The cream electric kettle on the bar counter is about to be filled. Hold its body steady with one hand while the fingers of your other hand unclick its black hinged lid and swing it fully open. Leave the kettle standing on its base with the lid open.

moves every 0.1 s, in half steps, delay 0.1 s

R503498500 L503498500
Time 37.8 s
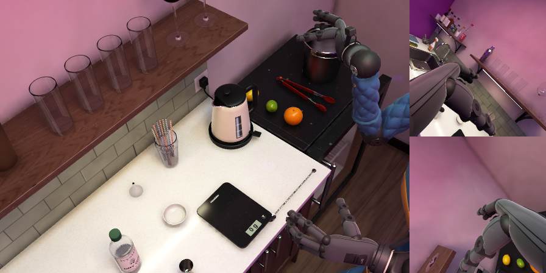C551 R567688500417519553554500584096t517487622i529606624m506607625r482607621e619753455 L550700359465515592594511534096t517513622i529394624m506393625r482393621e634755297

R503502500 L503502500
R503512500e498516487 L503512500e499518510
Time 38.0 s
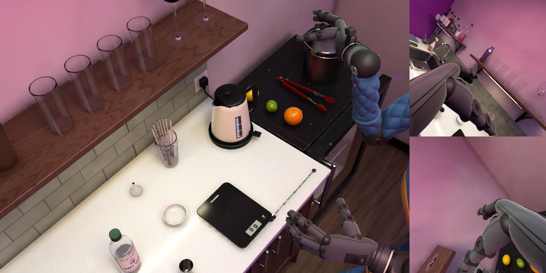C551 R567688500417519553554500584096t517487622i529606624m506607625r482607621e620753455 L550700359465515592594511534096t517513622i529394624m506393625r482393621e634755297

R503526500e493530478 L503526500e498536514
R503538500e496542478 L501540498e501546514
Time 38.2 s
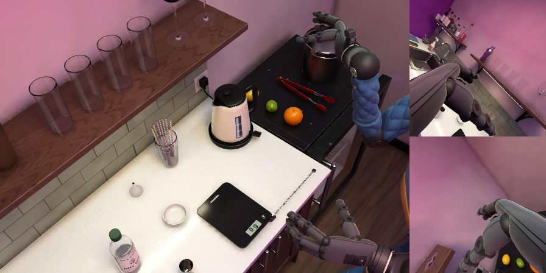C551 R567691500417519553554500584096t517487622i529606624m506607625r482607621e619757452 L550703359465515592594511534096t517513622i529394624m506393625r482393621e635759298

R501546498e505546467 L501548498e508548512
R501548498e504546456 L503548500e508546509
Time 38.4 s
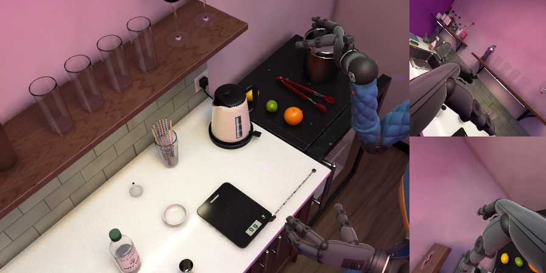C551 R567697500417519553554500584096t517487622i529606623m506607625r482607621e620762449 L549709359465515592594511534096t517513622i529394624m506393625r482393621e636764300

R503542500e496540459 L504540498e502544507
R503536500e491538468 L504536498e498542506
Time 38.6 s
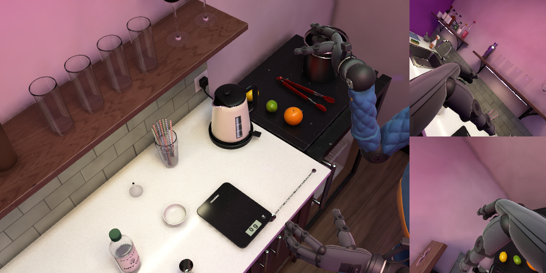C551 R567702500417519553554500584096t517487622i529606624m506607625r482607621e619766444 L550714359465515592594511534096t517513622i529394624m506393625r482393621e636769301

R501540498e496540478 L503540500e499544507
R500540500e496542489 L502540501e499544507
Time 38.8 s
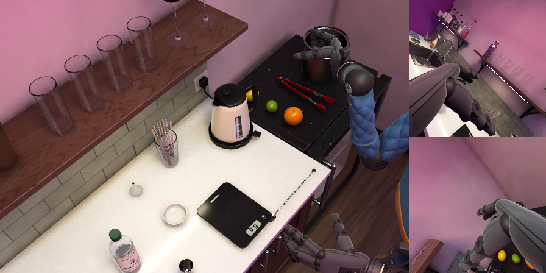C551 R567706500417519553554500584096t517487622i529606623m506607625r482607621e619771442 L550718358465515592593511534096t517513622i529394624m506393625r482393621e636774301

R502542501e498542496 L503540500e498544506
R502540501e497542500 L503536500e498544506
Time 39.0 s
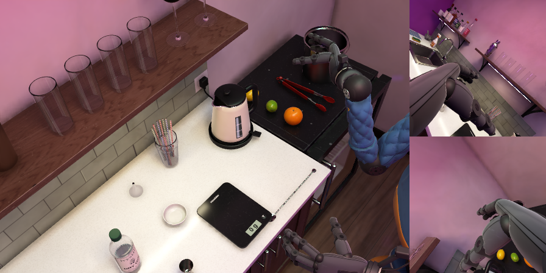C551 R566711500417519553554500584096t517487622i529606623m506607625r482607621e619776441 L549723358465515592593511534096t517513622i529394624m506393625r482393621e636779302

R501542498e500542500 L503538500e499544507
R498540499501500498500e497540500 L503538500e498542509
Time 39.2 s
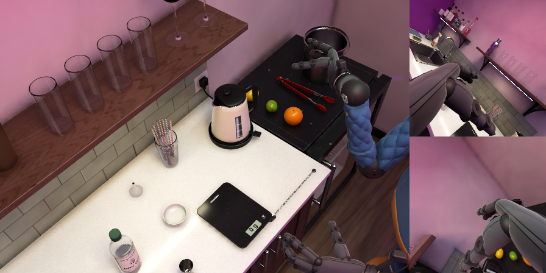C551 R566716500417519553554500584096t517487622i529606623m506607625r482607621e619780441 L549728358465515592593511534096t517513622i529394624m506393625r482393621e636784303

R500534500e489538501 L504530501e492542509
R501520498e482526503 L504516501e485532508
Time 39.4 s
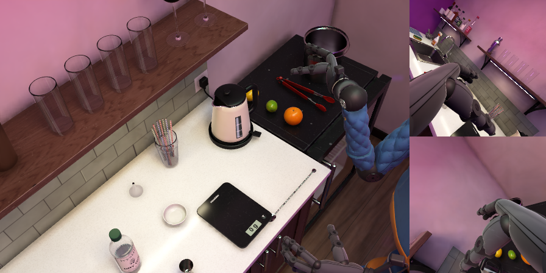C551 R566720500417519553554499584096t517487622i529606623m506607625r482607621e618785441 L550731359465515592594511534096t517513622i529394624m506393625r482393621e635789304

R503506500e487510502 Le490514505
R503498500e497498500
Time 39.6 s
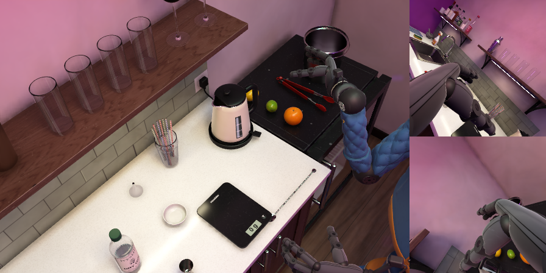C551 R566721500417519553554499584096t517487622i529606623m506607625r482607621e616786442 L550732359465515592593511534096t517513622i529394624m506393625r482393621e634791304

Re501496498
hold
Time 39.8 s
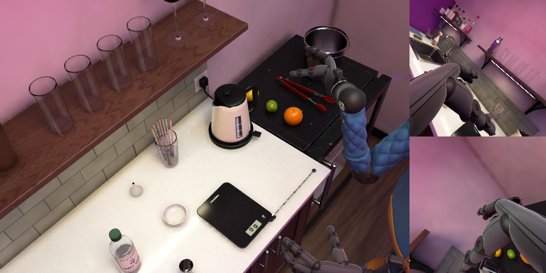C551 R566721500417519553554499584096t517487622i529606623m506607625r482607621e617786442 L550732359465515592593511534096t517513622i529394624m506393625r482393621e634790304

hold
Rt502501501i500501499
Rt527518503i501510496m500506499r500502499
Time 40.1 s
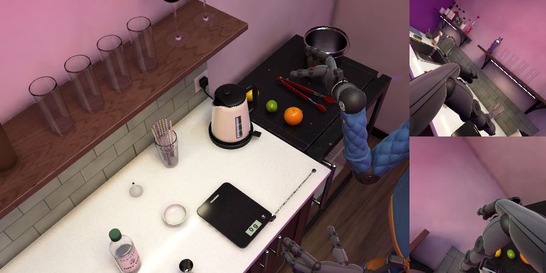C551 R566721500417519553554499584096t517487622i529606623m506607625r482607621e617786441 L550732359465515592594511534096t517513622i529394624m506393625r482393621e634790304

Rt554547493i502519490m500519496r499511496
Rt556575474i504531478m500529490r498524488
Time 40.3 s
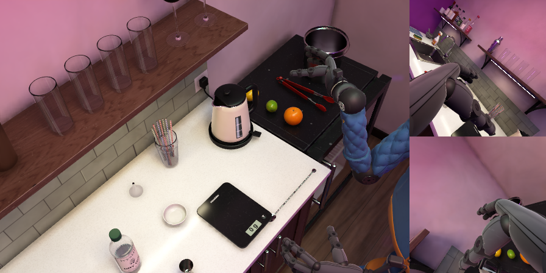C551 R566721500417519553554499584096t534497624i530612621m506611624r482608620e617786441 L550732359465515592594511534096t517513622i529394624m506393625r482393621e634790304

Rt524587456i503527478m500535481r497528484
Rt490570459m500522485r498519487
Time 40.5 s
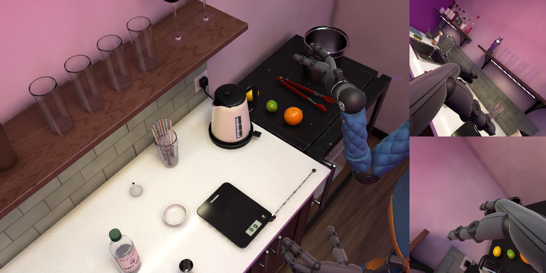C551 R566721500417519553554499584070t579546608i532632608m506632618r480625613e617786441 L550732359465515592594511534096t517513622i529394624m506393625r482393621e634790304

Rt478540477m500511491r499510492
Rt487514493i500501499m500504496r500504496
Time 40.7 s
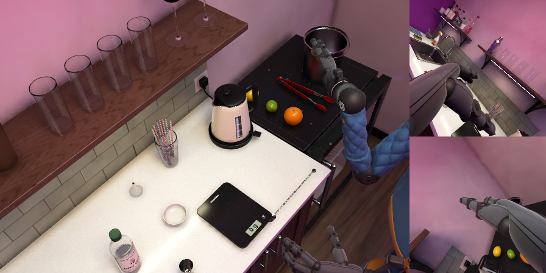C551 R566721500417519553554499584036t572593579i533642598m506648607r479637604e617786441 L550732359465515592594511534096t517513622i529394624m506393625r482393621e634790304

Rt496503499i498487509m500496503r500500499
Rt501499501i496463515m500474513r502485509
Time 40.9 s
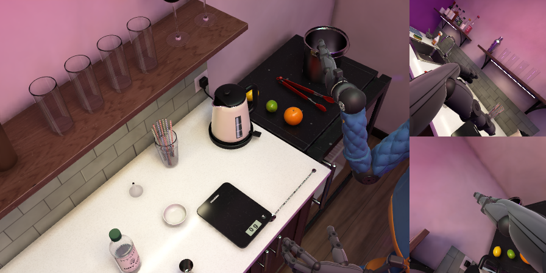C551 R566721500417519553554499584030t564600576i533642598m506650605r479640602e617786441 L550732359465515592594511534096t517513622i529394623m506393625r482393621e634790304

Rt502497503i495448507m500450512r504462512
Rt502497503i496457497m500448501r504452505
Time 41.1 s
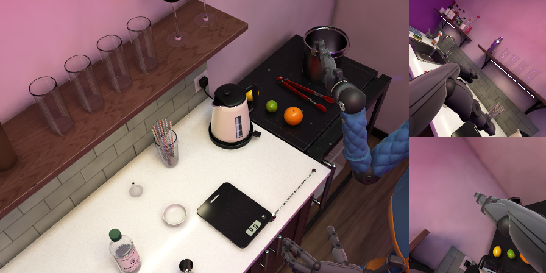C551 R566721500417519553554499584007t564599576i530615612m506631616r480630609e617786441 L550732359465515592594511534096t517513622i529394624m506393625r482393621e634790304

Rt502497502m500467495r504458493
Rt502498501
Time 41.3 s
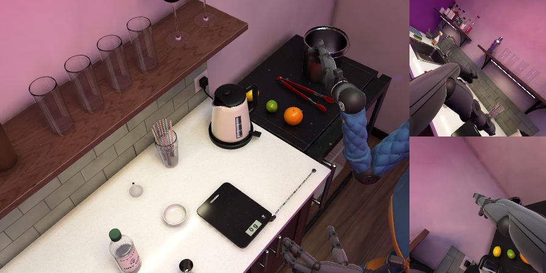C551 R566721500417519553554499584000t565597579i528586607m506594615r483594613e617786441 L550732359465515592594511534096t517513622i529394624m506393625r482393621e634790304

Ri500497498m500494497
Rt501499500
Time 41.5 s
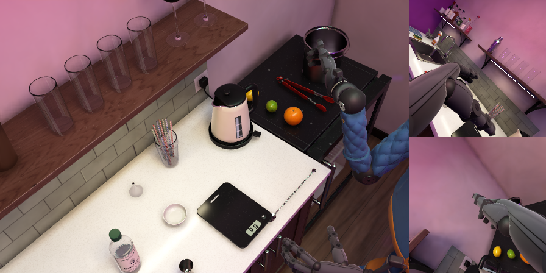C551 R566721500417519553554499584000t566596579i527582606m506588613r484580606e617786441 L550732359465515592594511534096t517513622i529394624m506393625r482393621e634790304

Lt502499500i500499499
Lt527482503i501490496m500494499r500498500
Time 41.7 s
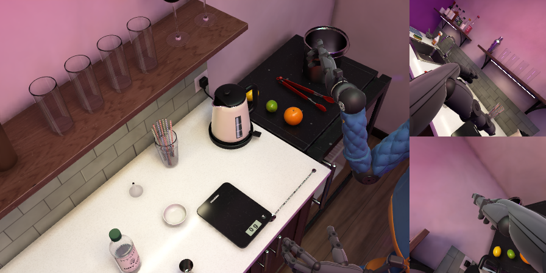C551 R566721500417519553554499584000t567596579i527581605m506585611r484579605e617786441 L550732359465515592594511534096t517513622i529394623m506393625r482393621e634790304

Lt554453493i502481490m500481496r499489496
Lt556425474i504469478m500471490r498476488
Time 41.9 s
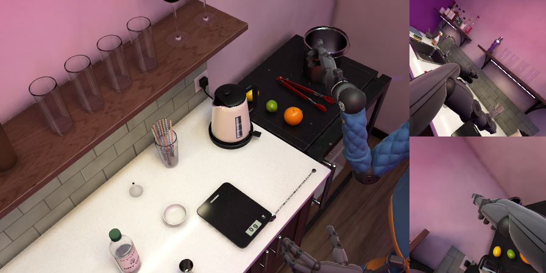C551 R566721500417519553554499584000t567595579i527581605m506585611r484579605e617786441 L550732359465515592594511534096t534503624i530388621m506389624r482391621e634790304

Lt524413456i503473478m500465481r497474484
Lt490430459m500478485r498477483
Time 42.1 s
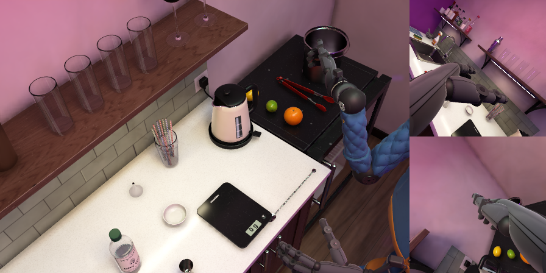C551 R566721500417519553554499584000t567595579i527581605m506585611r484579605e617786441 L550732359465515592594511534070t579454608i532368608m506368618r480375613e634790304

Lm500489491
Lt487486493i500498497m500496496r499494494
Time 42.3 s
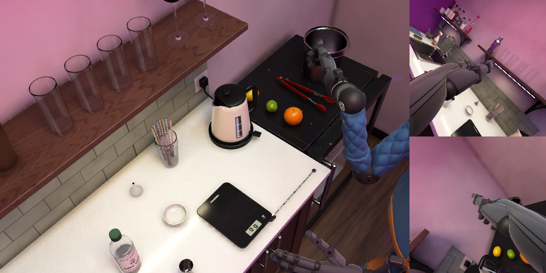C551 R566721500417519553554499584000t567595579i527581605m506585611r484579605e617786441 L550732359465515592594511534035t572407579i533358598m506353607r479360602e634790304

Lt493500504i500503504m500514510r500501501
Lt492509513i498513513m500569519r504542521
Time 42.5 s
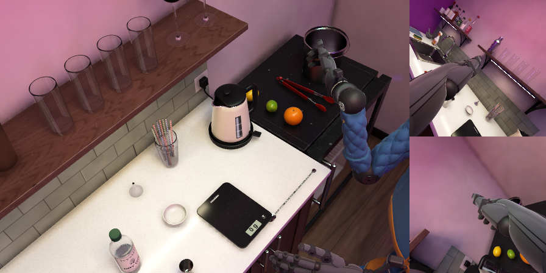C551 R566721500417519553554499584000t567595579i527581605m506585611r484579605e617786441 L550732359465515592594511534030t564401576i533358598m506351605r478358600e634790304

Lt484515516i497524519m500603486r508591506
Lt477517513i497527518m500585451r508596460
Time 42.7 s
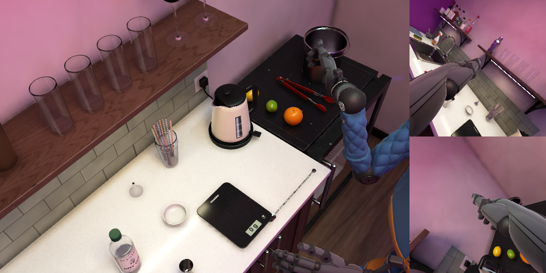C551 R566721500417519553554499584000t567595579i527581605m506585611r484579605e617786441 L550732359465515592594511534008t558406585i532366606m506398625r481384617e634790304

Lt481513507m500538444r504557442
Li499509504
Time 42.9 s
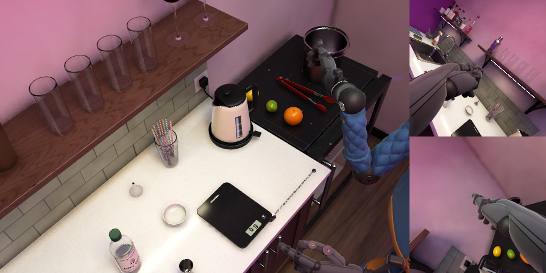C551 R566721500417519553554499584000t567595579i527581605m506585611r484579605e617786441 L550732359465515592594511534000t543417593i530385619m506459584r487460587e634790304

Lt496504501
Lt498502501i500501500m500500497r500499494
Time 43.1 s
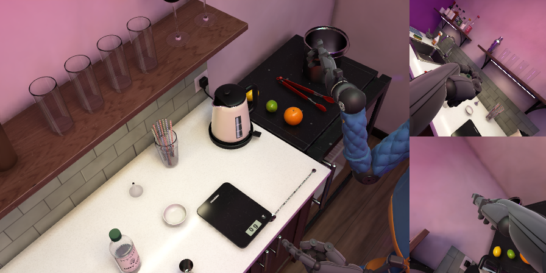C551 R566721500417519553554499584000t567595579i527581605m506585611r484579605e617786441 L550732359465515592594511534000t537421594i530389621m506460567r487463564e634790304

R500502506502502501500e509504514 Lt499501500
R496512520509504502500e537516543
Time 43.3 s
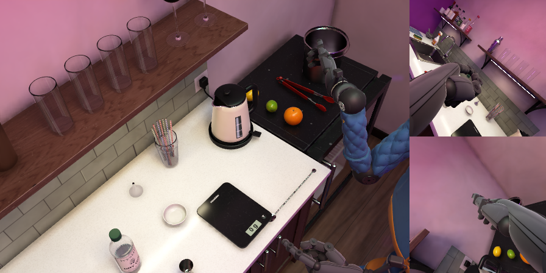C551 R566721500417519553554499584000t567595579i527581605m506585611r484579605e617786443 L550732359465515592594511534000t536422595i530390621m506460565r487462561e634790304

R490526536517502504500e567526572
R484540549524500505500e592526596
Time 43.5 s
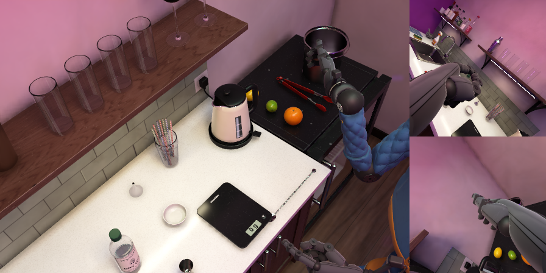C551 R565723503418516555555496583000t567595579i527581605m506585611r484579605e624789450 L550732358465515592594511534000t535422594i530390621m506460565r487462560e635790304

R478552555529496506500e608518599
R476564561529490506500e615508578
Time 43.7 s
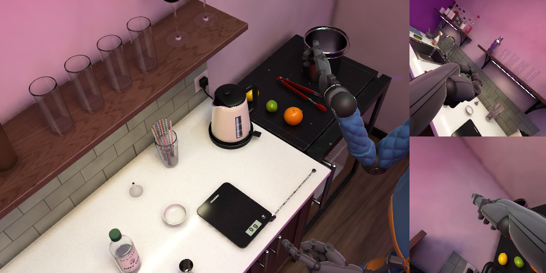C551 R562728509418508556555489583000t567595579i527581605m506585611r484579605e636792461 L550732359465515592594511534000t535422594i530390621m506460565r487462560e634790304

R478574563526480507500
R482580561520472504500
